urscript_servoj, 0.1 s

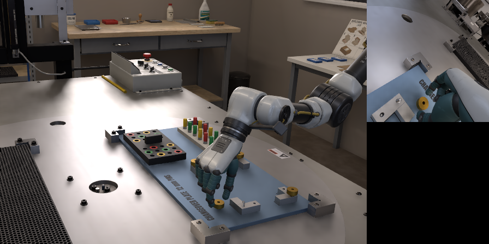R joints 43 21 61 14 -67 2, 634 -430 35, 0 0 -100, 98 -21 0, 20, tips 15 22 125, 15 72 125, 6 43 74, -10 40 66, -21 39 60. Torso joints 406. Base. Camera 1471 -51 533, -82 -47 -33, -51 86 4
servoj([0.7461, 0.3593, 1.0676, 0.2471, -1.1764, 0.0393])
rq_move(201)
set_thumb([0.015, 0.022, 0.125])
set_index([0.015, 0.072, 0.125])
set_middle([0.006, 0.043, 0.074])
set_ring([-0.010, 0.040, 0.066])
set_little([-0.021, 0.039, 0.060])
set_torso([0.406])
set_base([0.000, 0.000, 0.0000])

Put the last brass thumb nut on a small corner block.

servoj([0.7376, 0.3574, 1.0537, 0.2502, -1.1529, 0.0358])
set_index([0.015, 0.071, 0.125])
set_ring([-0.010, 0.041, 0.066])
set_little([-0.021, 0.040, 0.059])
set_base([0.000, 0.000, -0.0004])
